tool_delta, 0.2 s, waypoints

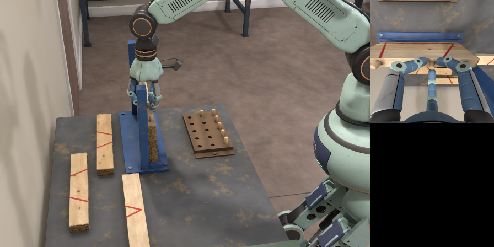R -103 705 1162, 0 100 0, -33 0 -94, 23, tips 0 -21 147, 16 10 146, -16 9 146. Base. Camera 876, 1 56 83, 100 -1 0

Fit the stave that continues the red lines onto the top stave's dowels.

R500500500500500500556t500471500i525514500m475515500 B500500500
